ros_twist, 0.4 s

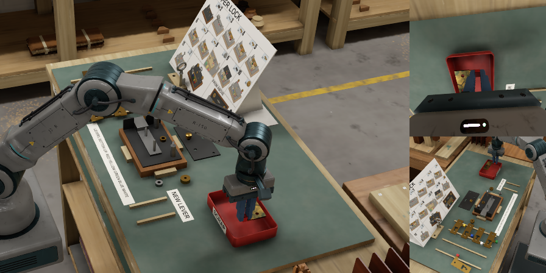R 565 -339 959, 0 1 -100, -100 5 0, 11. Base. Camera -87 -1337 2104, 37 70 -61, 90 -43 6

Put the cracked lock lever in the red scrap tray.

twist: {linear: {x: 0.000, y: -0.001, z: -0.066}, angular: {x: 0.00, y: 0.00, z: 0.00}}
gripper: {position: 0.000}
cmd_vel: {linear: {x: 0.000, y: 0.000}, angular: {z: 0.000}}
